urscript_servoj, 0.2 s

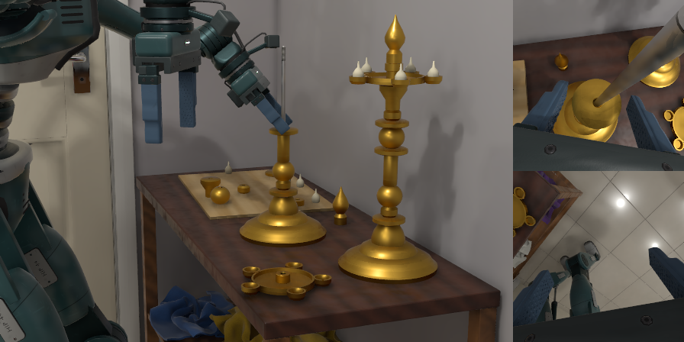R joints 93 95 -87 129 -86 95 -127, 301 -389 1020, 1 0 -100, -33 -94 -1, 110. L joints 58 39 -75 119 29 -79 67, 494 101 939, 64 -12 -76, -17 -99 1, 68. Torso joints 425. Base. Camera 341 -1462 1199, 6 97 -22, 100 -7 0
servoj([1.6211, 1.6664, -1.5134, 2.2540, -1.5061, 1.6508, -2.2142]) # right
rq_move(0) # right
servoj([1.0162, 0.6827, -1.3043, 2.0778, 0.5135, -1.3820, 1.1719]) # left
rq_move(96) # left
set_torso([0.425])
set_base([0.000, 0.000, 0.0000])

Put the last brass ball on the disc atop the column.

servoj([1.0164, 0.6827, -1.3040, 2.0784, 0.5152, -1.3827, 1.1715]) # left
rq_move(92) # left
set_base([0.000, 0.000, 0.0001])
